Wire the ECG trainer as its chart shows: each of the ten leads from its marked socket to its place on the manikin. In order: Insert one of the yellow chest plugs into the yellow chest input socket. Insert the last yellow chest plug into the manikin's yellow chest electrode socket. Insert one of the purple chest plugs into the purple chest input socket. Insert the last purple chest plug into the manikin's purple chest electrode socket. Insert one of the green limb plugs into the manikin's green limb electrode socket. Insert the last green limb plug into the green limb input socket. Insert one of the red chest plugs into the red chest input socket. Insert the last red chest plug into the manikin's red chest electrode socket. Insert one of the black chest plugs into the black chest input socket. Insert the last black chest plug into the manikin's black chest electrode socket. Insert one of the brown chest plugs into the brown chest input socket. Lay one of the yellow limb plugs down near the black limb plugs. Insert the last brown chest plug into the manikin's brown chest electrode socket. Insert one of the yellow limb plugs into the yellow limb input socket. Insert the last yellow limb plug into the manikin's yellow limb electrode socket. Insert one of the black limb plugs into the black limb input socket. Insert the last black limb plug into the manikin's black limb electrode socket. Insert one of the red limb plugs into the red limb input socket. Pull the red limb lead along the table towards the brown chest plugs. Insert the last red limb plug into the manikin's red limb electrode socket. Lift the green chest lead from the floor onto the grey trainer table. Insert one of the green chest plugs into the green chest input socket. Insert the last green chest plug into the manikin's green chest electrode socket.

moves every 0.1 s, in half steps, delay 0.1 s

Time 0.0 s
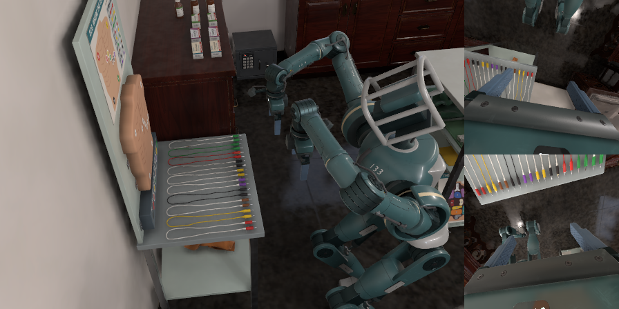C543 R522749564499600500489500599110e582694611 L537734491500600500510500400110e564691421

hold
R500496500 L500496500
R500484500e500484500 L500484500e500484500
R500468500e500468500 L500470500e500468500
R500456500e500456500 L500456500e500458500
R500448500e501454498 L500448500e501456503
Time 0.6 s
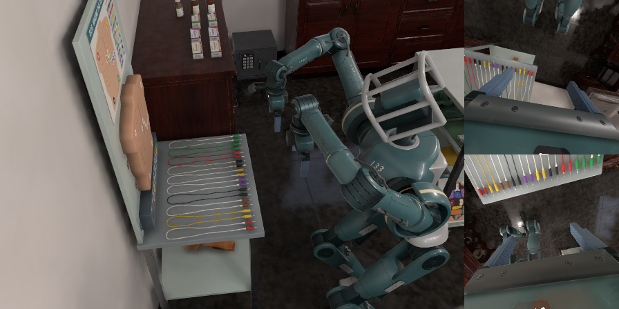C543 R522743564499600500490500599110e582688610 L537728491500600500510500400110e564685421

R500450500e501456498 L500450500e501456503
R500456500e500458500 L500456500e502458501
R500462500e500460500 L500462500e500460500
R500460500e500460500 L500458500e500460500
R500460500e500460500 L500460500e500460500
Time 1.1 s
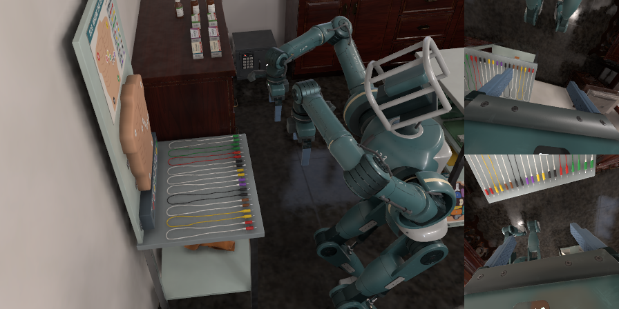C543 R522731564499600500489500599110e582677610 L537716491500600500510500400110e564674422

R500460500e500460500 L500462500e500460500
R500462500e500460500 L500462500e500460500
R500464500e499462502 L500464500e498460499
R500474500e498464504 L500472500e497462496
R500488500
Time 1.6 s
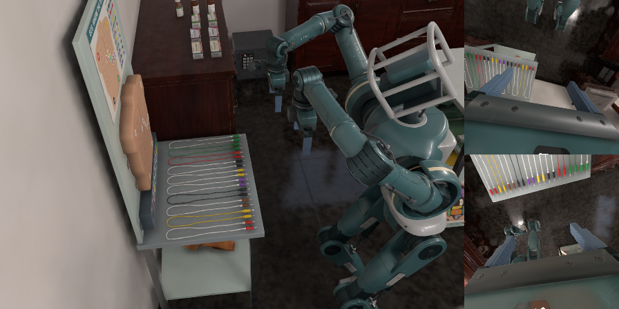C543 R522721564499600500489500599110e582666610 L537707491500600500510500400110e564663421

hold
hold
hold
hold
R505496485496498500500
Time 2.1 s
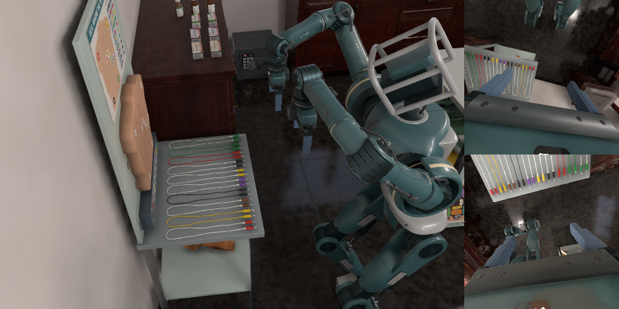C543 R522721564499600500489500599110e581666611 L537706491500600500510500400110e564663421

R512494466489496499500
R521490439479494498500
R529486419470492496500
R537482398464490496500
R541480386460490496500
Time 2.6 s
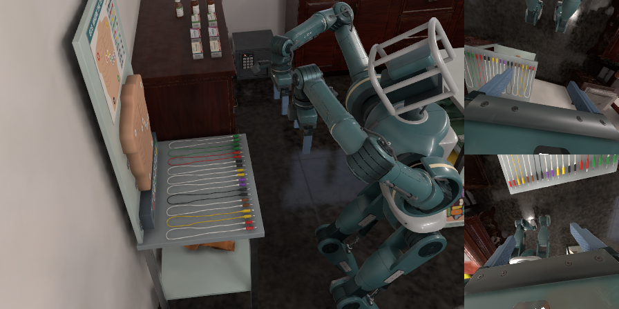C543 R528718547502598480484520597110e581666611 L537706491500600500510500400110e564663421

R544476379457488497500
R544476381457488497500
R541478391460490496500
R536480404464490496500
R526484430475492496500
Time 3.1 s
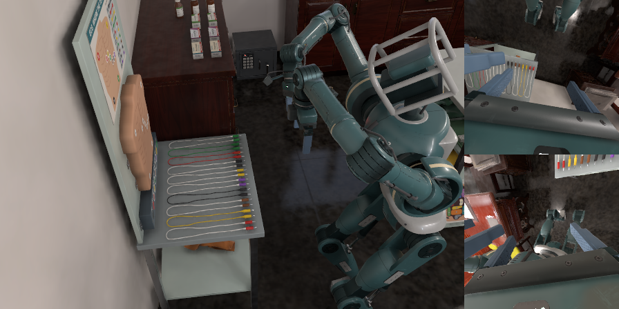C543 R539712518509585448476553582110e576667609 L537706491500600500510500400110e564663421

R517488453483494498500
R510494476489498499500
hold
hold
hold
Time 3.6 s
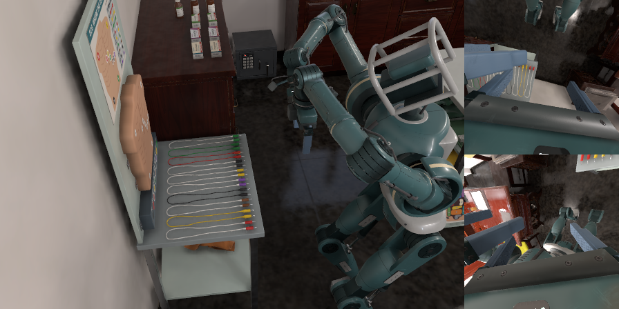C543 R542711511511580441475559576110e575667608 L537706491500600500510500400110e564663421

hold
L499500502502498501500
L498500504504496500500
L495500506509490500500
L493498510513486500500
L491498513518480500500
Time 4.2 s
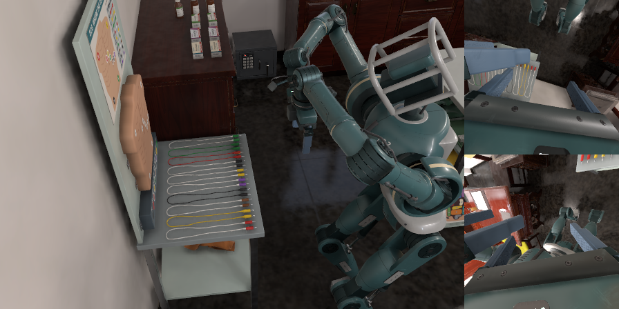C543 R542711511511580441475559576110e574667608 L536706492500600506516506402110e564664420

L488496516522474500500
L484494519529470501500e509504473
L482490522534464499500e511504470
L479486523538460496500e510508467
L475480523542456492500e510512462
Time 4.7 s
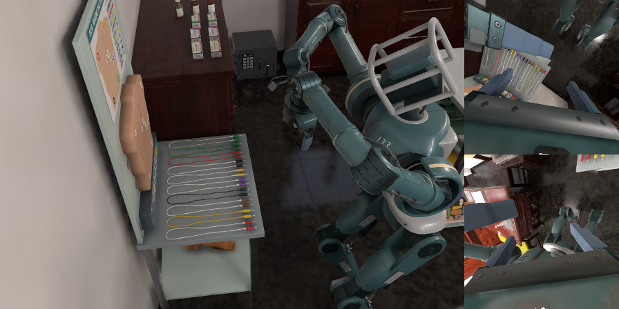C543 R542711511511580441475559576110e575667608 L531704498495593535548533419110e566665413

L471472523546452489500e512514459
L467464522552448486500e513516455
L464456518556446481500e516518454
L459446511563442477500
L456438503565444472500
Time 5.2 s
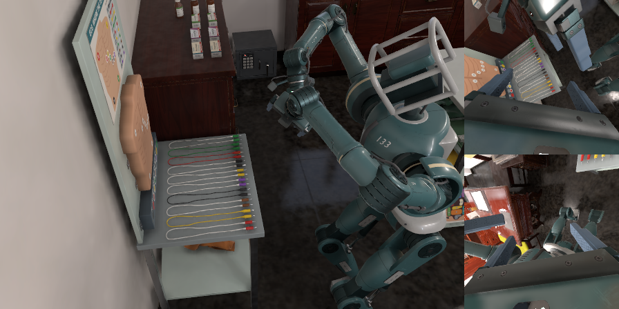C543 R542711511511580441475559576110e574667608 L522692503482568571583549475110e569669402

L461430498572446467500
L472426502578454456500e520526456
L488422510583466445500e515524465
L493422510585472437500e507526472
L483426498585472433500e506526474
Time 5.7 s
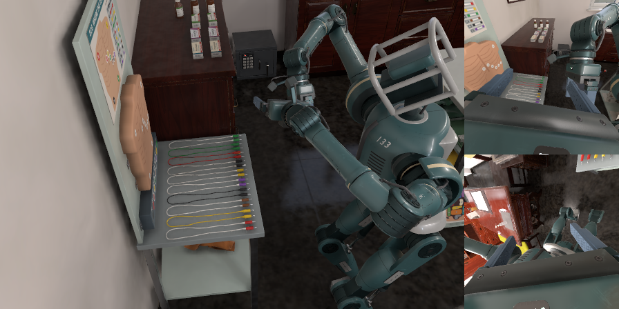C543 R542711511511580441475559576110e575667608 L517674504473523593596507527110e573676391

L468436480585470428500e505526476
L450454457582466425500
L435476438579460418500
L426502425575458417500
L425532413571454415500e509528478
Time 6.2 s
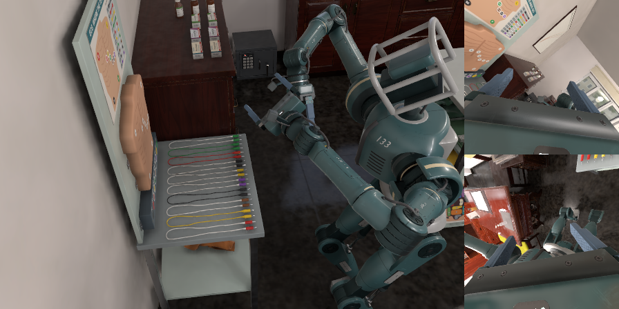C543 R542711511511580441475559576110e574667608 L503665492442486581558424528110e575682385

L426566405566452412500e509530478
L437594397564450407500e512526479
L451618388567446401500e517522479
L471636387570442401500e520520478
L495652388571438401500e521520479
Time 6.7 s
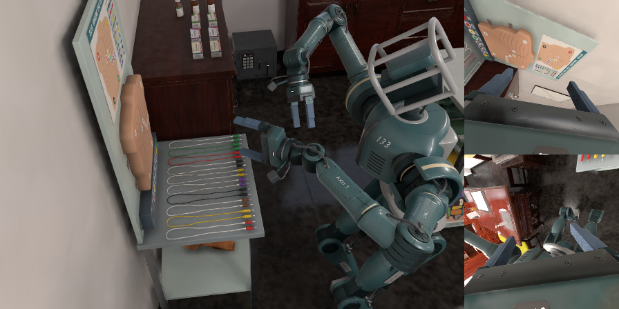C543 R542711511511580441475559576110e574667608 L488691465410516541474406478110e579690379

L520658396568434404500e521520479
L548652408558432410500e520518483
L569642420548434417500e519518485
L587632432540434419500e519516485
L601618441533436425500e517516488
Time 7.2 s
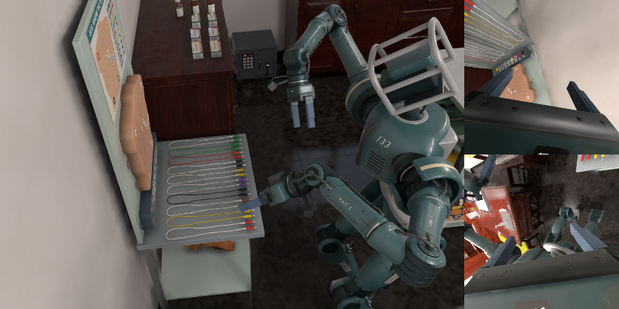C543 R542711511511580441475559576110e574667608 L505733439435576509458474413110e585695374

L611600452524440429500e516512490
L611582461517444435500
L609564469511448441500
L602548475509454446500
L586534480507460454500
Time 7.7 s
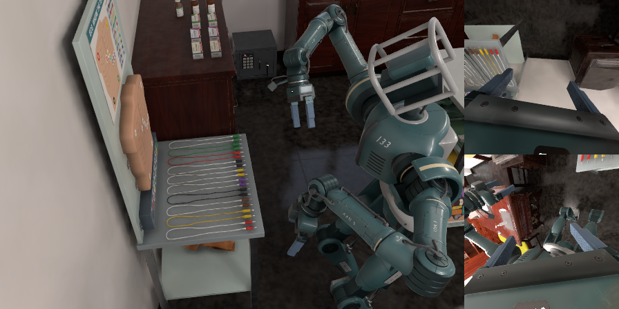C543 R542711511511580441475559576110e574667608 L531750430478598500494498400110e590699371

L565522486503464466500
L545512491503470477500
L527506495504476484500
L513504497503480490500
L508502497501486494500
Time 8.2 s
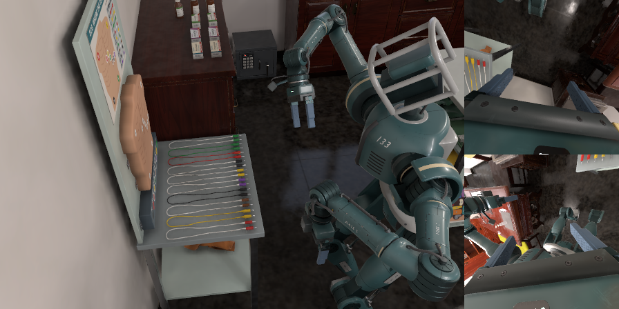C543 R542711511511580441475559576110e574667608 L543753428498600500521500402110e591700370

L504502500502492496500
hold
hold
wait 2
B501497499
B503494497
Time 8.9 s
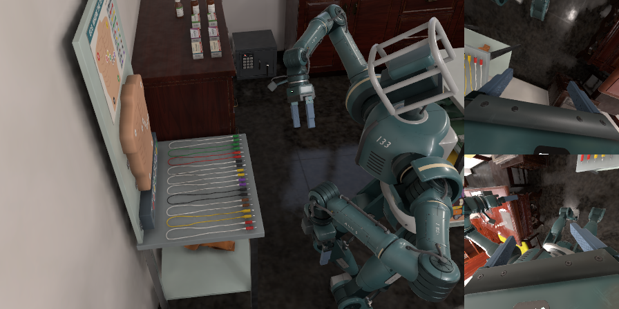C543 R542711512511580441475559576110e574667609 L543754428500600500524500403110e591701370

B505490495
B507487494
B509484492
B511481490
B512478489
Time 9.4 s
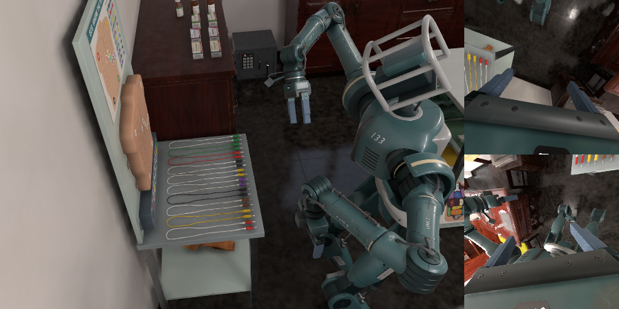C543 R538711519509580441476559577110e573667617 L538754436500600500522500402110e583701378

B513475488
B514472487
B515470485
B517468484
B518466483
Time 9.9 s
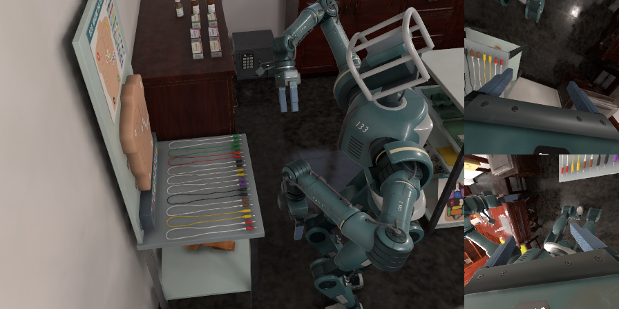C543 R530711537506580441480559578110e570667633 L526754454500600500517500401110e568701395

B519465483
B519463482
B520461481
B521459480
B521459480
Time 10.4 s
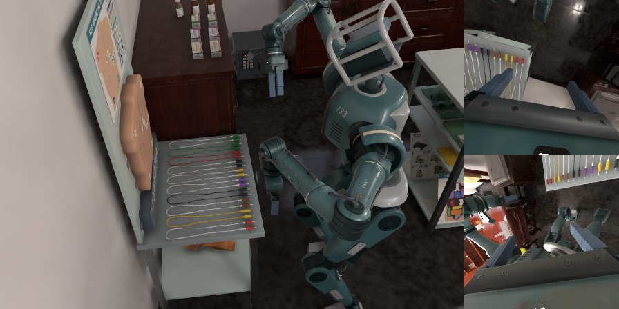C543 R520711565502580440486559579110e567667656 L509754482500600500510500400110e549701418

B521459480
R500500500 B521460480
B521460480
B521460481
B520460481
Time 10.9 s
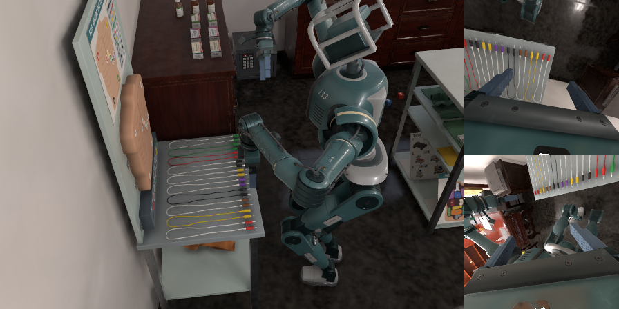C543 R512711593498580440492559580110e565667680 L495754511500600500502500400110e530701444

B519462481
B519463482
B519465483
B518467484
B516469484
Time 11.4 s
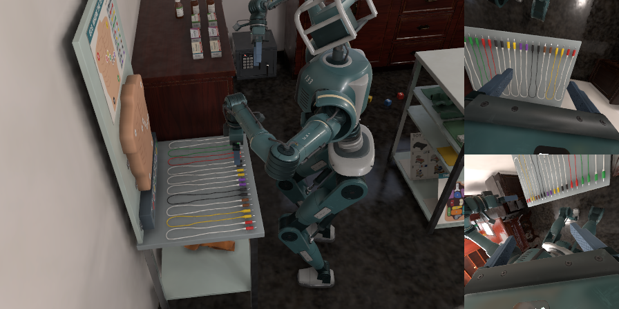C543 R507711616494580440497559580110e565667702 L486754535500600500496500400110e515701468

B515471486
B514473487
B512476488
B511480490
B509483492
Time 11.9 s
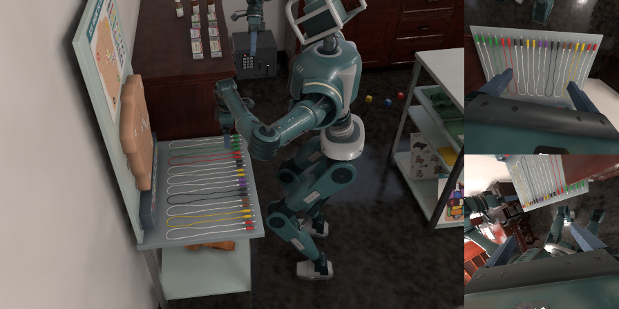C543 R504711637491580441501560580110e567667717 L478754557500600500491500400110e505701486

B508485493
B506488494
B505492496
B502496498
hold
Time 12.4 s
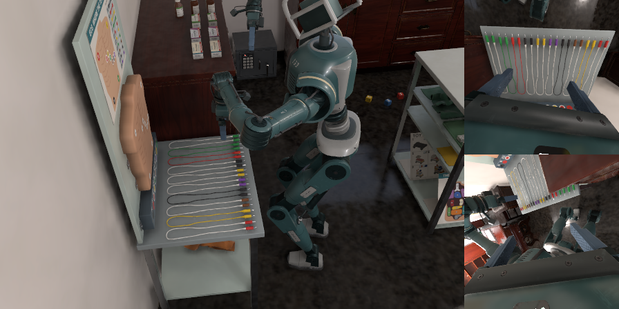C543 R503711644490580441502560580110e567667723 L476754565500600500489500401110e502701494

hold
hold
hold
L504522500501500498460
L510550498500498496460
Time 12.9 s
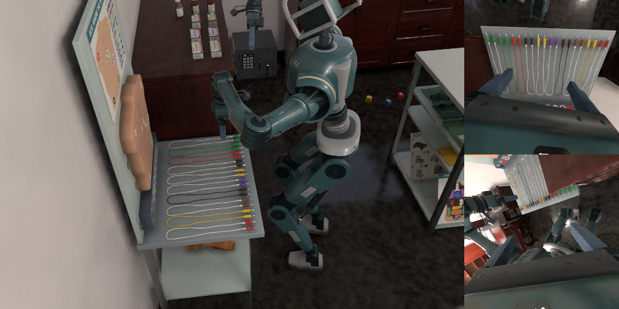C543 R503711644490580441502559580110e567667723 L476755565501600501489501401108e502701493

L517586497499496484460
L521612497502494470460
L522622495501490453460
L522618495502488443460e462538532
L521612497500486437500e450544547
